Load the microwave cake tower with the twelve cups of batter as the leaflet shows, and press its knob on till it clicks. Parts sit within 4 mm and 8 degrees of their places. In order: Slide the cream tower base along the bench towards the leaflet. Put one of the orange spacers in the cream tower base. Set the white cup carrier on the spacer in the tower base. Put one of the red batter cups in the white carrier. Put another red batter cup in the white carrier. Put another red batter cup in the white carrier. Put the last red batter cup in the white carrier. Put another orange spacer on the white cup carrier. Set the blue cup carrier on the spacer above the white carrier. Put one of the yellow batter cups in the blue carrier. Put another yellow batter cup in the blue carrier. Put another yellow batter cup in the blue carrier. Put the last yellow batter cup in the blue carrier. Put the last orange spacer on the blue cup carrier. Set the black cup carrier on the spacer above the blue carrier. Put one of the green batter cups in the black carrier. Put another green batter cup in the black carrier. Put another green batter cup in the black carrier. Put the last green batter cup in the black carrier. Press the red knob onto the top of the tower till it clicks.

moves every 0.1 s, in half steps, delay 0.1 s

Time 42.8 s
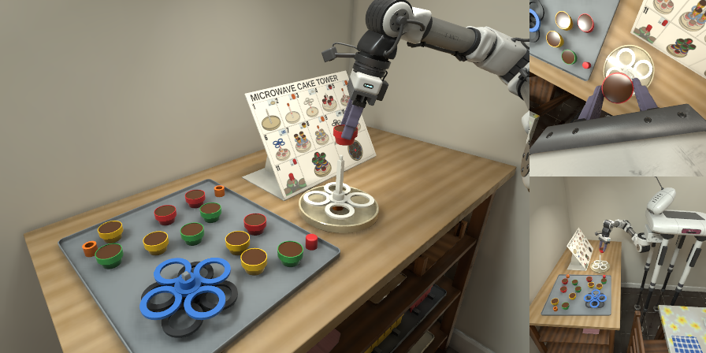C527 R543566426474596504513500599051e640537443

R552596524
R535606516500498500500
R519608507
R510598503e519566487
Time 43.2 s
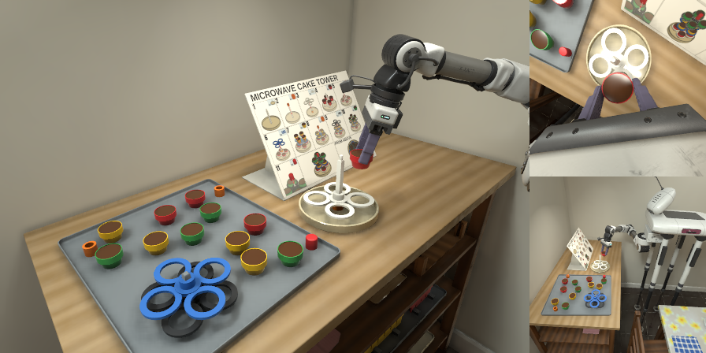C527 R553585431474597503512500599051e654551438

R504570502
R502542500
R500520500
R500510500
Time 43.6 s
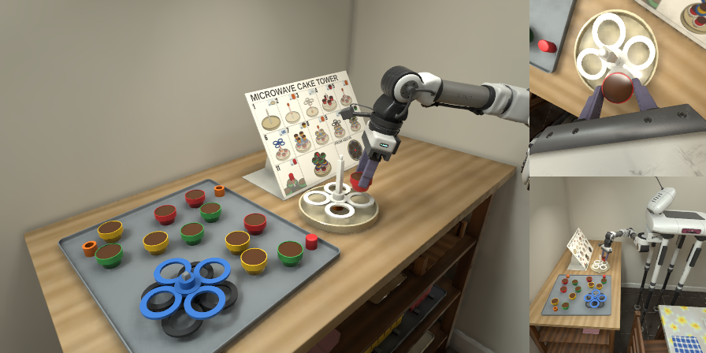C527 R554598431474597503512500599051e657561436

R500504500
hold
hold
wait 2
R500510500
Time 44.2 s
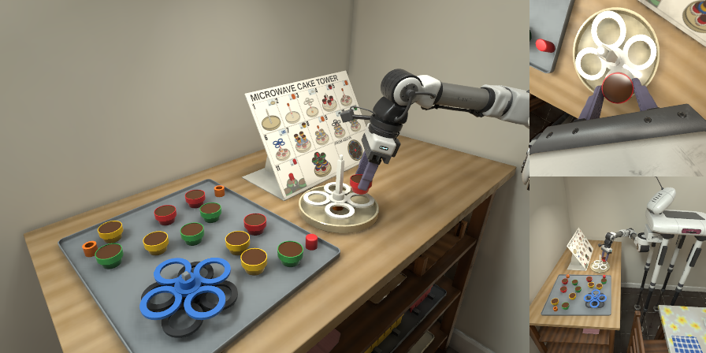C527 R554599431474597503512500599051e657562435

R502520500
R502528500
R502530502
R502532500
